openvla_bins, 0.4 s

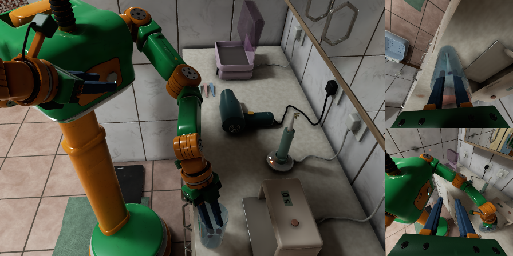R -171 -86 580, 36 -13 92, 86 44 -27, 30. L 54 236 748, 27 86 43, 77 -46 45, 19. Camera 779, -1 -71 -71

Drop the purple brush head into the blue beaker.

128 128 128 128 128 128 97 128 104 106 128 128 128 61
